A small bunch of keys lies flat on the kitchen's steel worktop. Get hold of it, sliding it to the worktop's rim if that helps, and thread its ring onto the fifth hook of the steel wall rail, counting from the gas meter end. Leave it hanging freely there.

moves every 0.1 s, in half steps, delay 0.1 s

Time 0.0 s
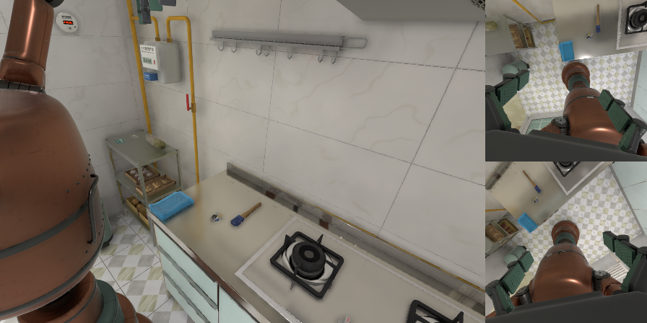C530 R464497376500600500541500409138e425469308 L421501473501600500541499409138e344478472

hold
L502506499
L505516498500498500494
L514536496500494500500e504516524
L524560494500492500491e509530542
L534586494500488500500e516544556
R500500500 L541608493500484500490e524552564
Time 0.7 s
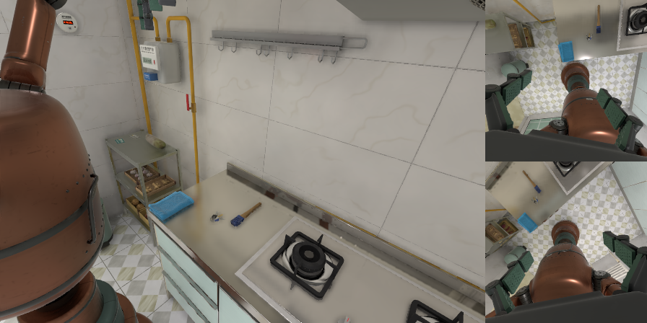C530 R464497376500600500541500409138e425469308 L423506473500600500544500410129e345480475

L547622493500482500500e530560568
L550628489500482500490e530554559
L550628489499482498500e530544544
L549628487499482498491e527532527
L549628487499482498500e529526520
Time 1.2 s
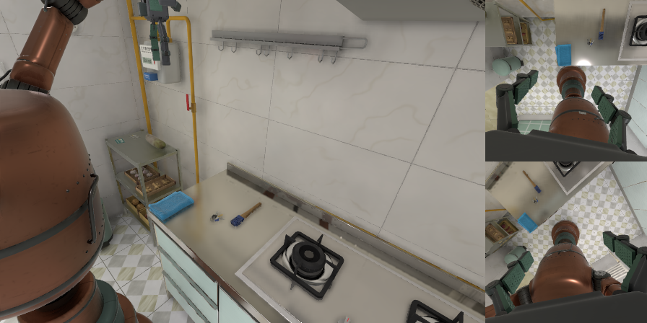C530 R464497376500600500541500409138e425469307 L432531471500600501554501416113e351490487

L550630489499482498491e534520513
L550630489499482498500e542530521
L550630489499480498491e549536522
L550630489497480499500e554538520
L550630489499480498492e558532512
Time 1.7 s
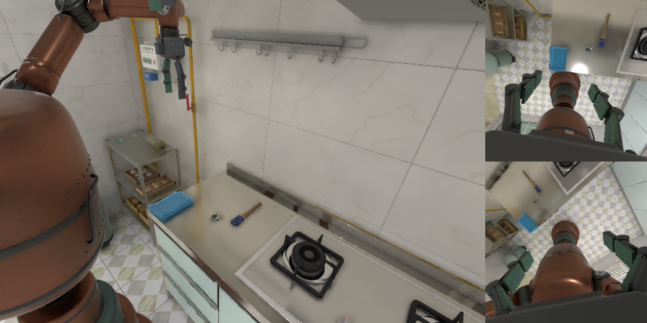C530 R464497376500600500541500409138e425469308 L443558469500600501565501424097e359496491

L550630489499482498500e559528505
L550630489499482498492e564528501
L550630489499482498500
L550630489500482500492
L550630489500480500500
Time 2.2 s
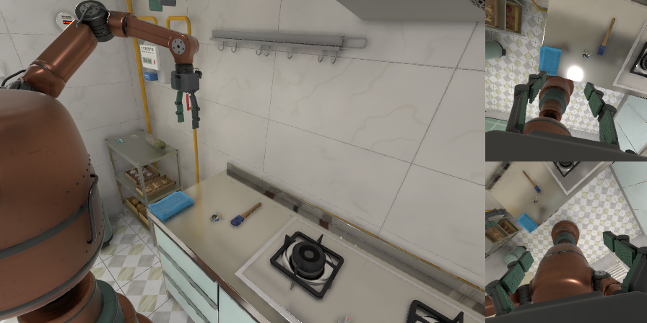C530 R464497376500600500541500409138e425469308 L454585467500600500575500434083e372502492

L551630491499480498493e578542490
L551630491501480497500e575558498
L551630491501480497493e574568500
L550630489501480497500e575574498
L551630491499480498493e574570490
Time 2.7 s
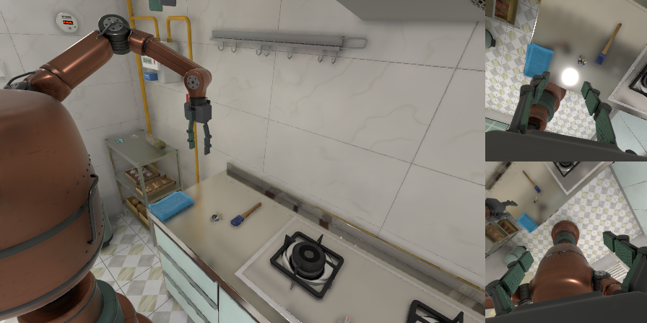C530 R464497376500600500541500409138e425469308 L464612464499600500584501445069e389513491

L550630489499482498500
L550630489501482497493
L550630489501482497500
L549632492501482497496
L543630494501482497500
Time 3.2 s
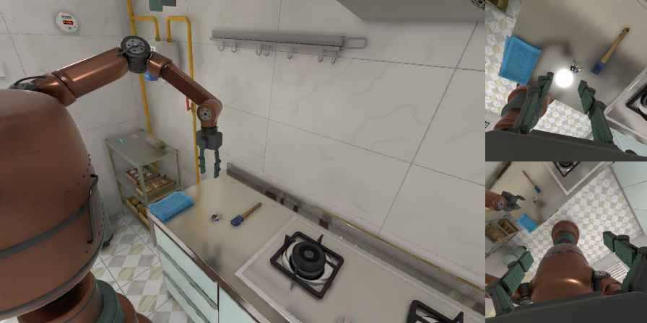C530 R464497376500600500541500409138e425469308 L474640462499600500590501457057e405529488

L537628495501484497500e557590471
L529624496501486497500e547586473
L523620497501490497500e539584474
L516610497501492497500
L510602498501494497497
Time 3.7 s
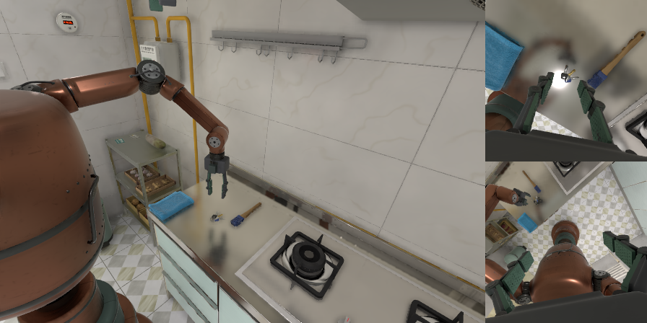C530 R464497376500600500541500409138e425469308 L482666461499600500595501468054e416548483

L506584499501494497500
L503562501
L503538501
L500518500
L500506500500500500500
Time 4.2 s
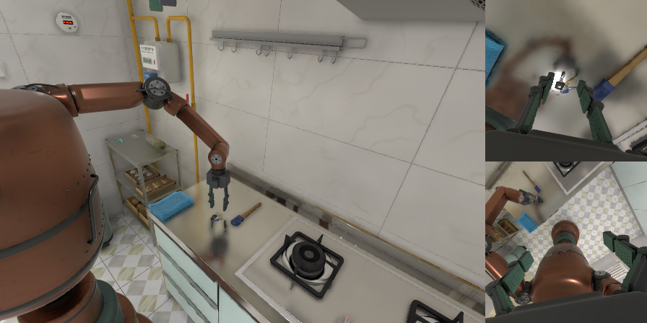C530 R464497376500600500541500409138e425469308 L483683461500600500596500471051e419561480

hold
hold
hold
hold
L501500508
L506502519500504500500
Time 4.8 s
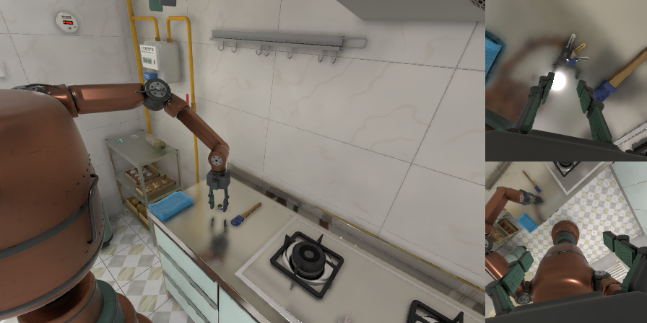C530 R464497376500600500541500409138e425469308 L483684461500600500596500471051e419562480

L515504539500506500500
L522506556500510500500
L528506569500512500500
L525508572500512500500
L520508557500510500500
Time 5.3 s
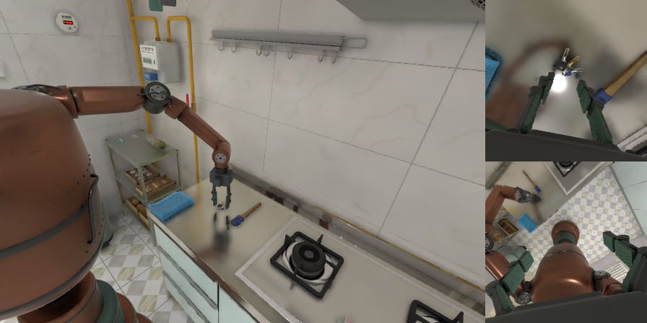C530 R464497376500600500541500409138e425469307 L486685469500600500594500467051e418566481

L514510537
L508506518
hold
hold
hold
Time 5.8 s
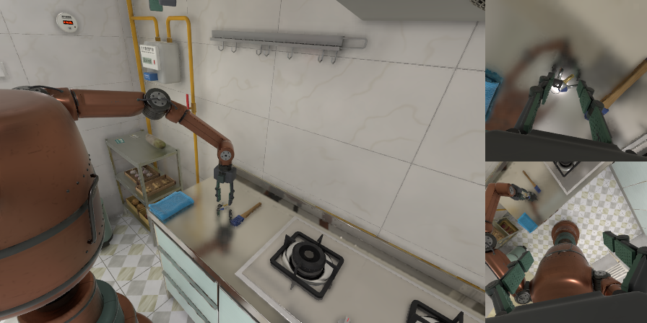C530 R464497376500600500541500409138e425469307 L489687477499600500593500462051e417572481

hold
L502500504502502499500
L503502507
L504504509501504497500
L503504512499504498500
L503506512499504498500
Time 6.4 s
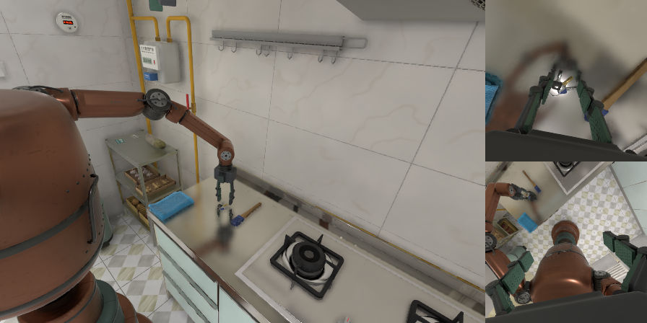C530 R464497376500600500541500409138e425469308 L490687478500600500592500461051e417572481

L503506512500504500500
L501510506
L502512504
L501512502
L500512500
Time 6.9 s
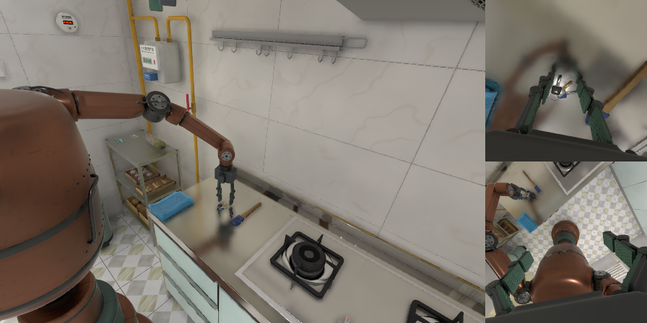C530 R464497376500600500541500409138e425469308 L490689480500600500591500459051e417575481

L500512500
L500514500
L500514500
L500514500
L500514500
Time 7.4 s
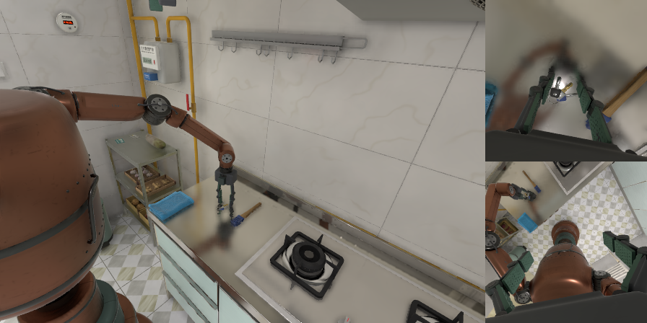C530 R464497376500600500541500409138e425469308 L490692480500600500591500459051e417577480

L500500500
hold
hold
hold
hold
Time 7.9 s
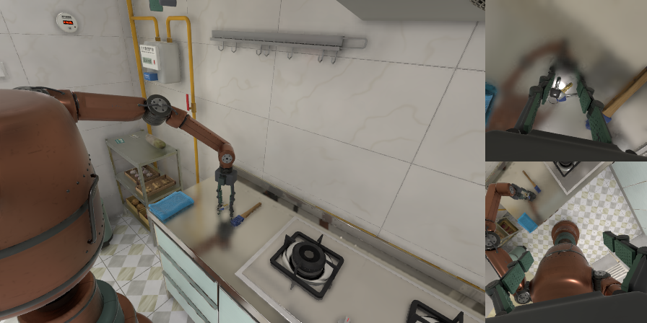C530 R464497376500600500541500409138e425469307 L491692480500600500591500459051e417578480

hold
L500500500500500500480
hold
hold
hold
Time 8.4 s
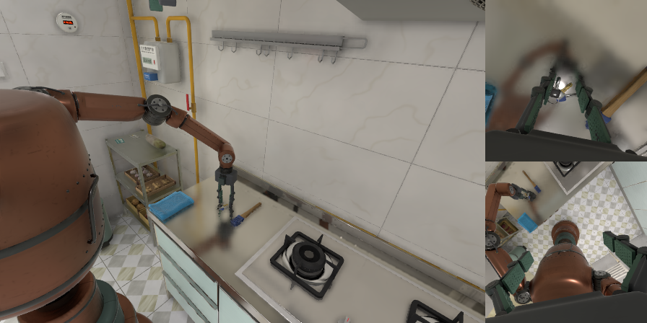C530 R464497376500600500541500409138e425469308 L491692480500600500591500459043e417578480

hold
hold
hold
L498500501502500499496
hold
hold
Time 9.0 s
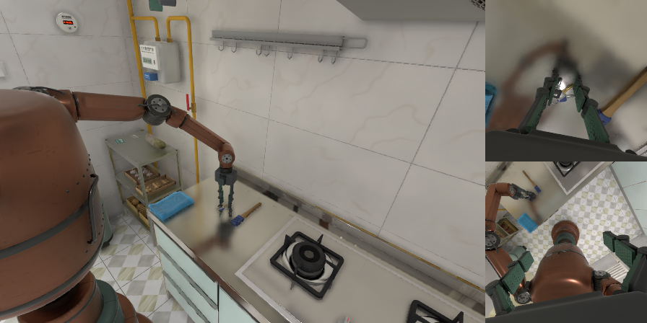C530 R464497376500600500541500409138e425469308 L490692480501600500591500459035e417578480

L499500498500500500500
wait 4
R498496501e517504495 L500496500
R497484499e552510488 L500486500e491498504
R499466498e562500488 L500466500e487490506
R501448497e545478493 L501448502e482478508
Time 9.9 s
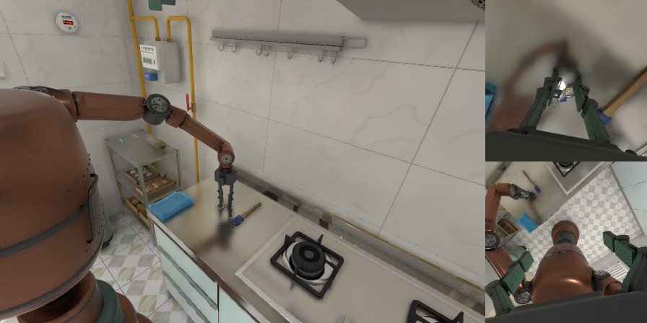C530 R464496376500600500541500409138e428470307 L490691480501600501591500459035e417577480

R499434498e519456503 L500432500e484464507
R497432497e501446506 L498432501e486460504
R496438500e498444505 L498436501e487460501
R500446500e499446503 L500444500e490462498
R503448501e501448502 L502448499e492464497
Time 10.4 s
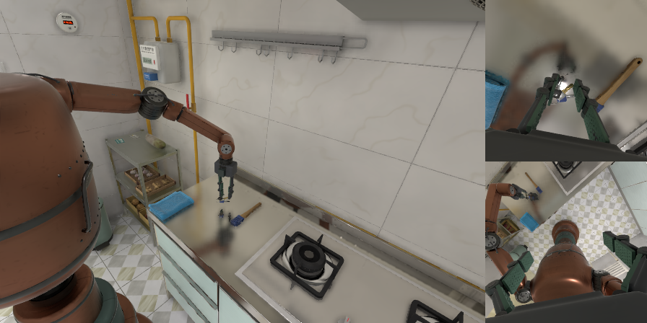C530 R464483376500600500541500409138e433462307 L490679480501600501591500459035e414570482

R503454501e501446497 L499456498e493470494
R500468500e499456494 L497470499e495482493
Le496494495
hold
hold
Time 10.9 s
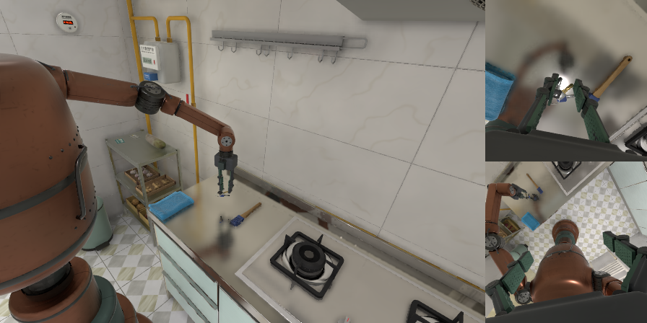C530 R464475376500600500541500409138e433452306 L490671480501600501591500459035e413565480

hold
L500496500
L500496500
L500494500
L500486500
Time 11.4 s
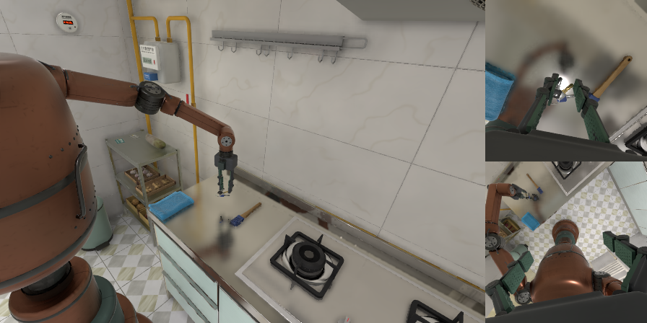C530 R464475376500600500541500409138e433452306 L490671480501600501591500459035e412565480

L500472500500498500500
L502446499500494500500
L504424498499486498500
L511404495499468498500
L515400495498450496500
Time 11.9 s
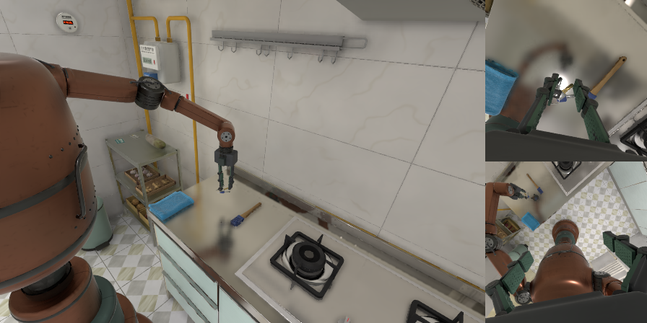C530 R464475376500600500541500409138e433452306 L491663480501600501592499462035e412560483

L523400492498436496500
L525404491499430494500
L525408491499428494500
L524410490499426494500
L524410490499426494500
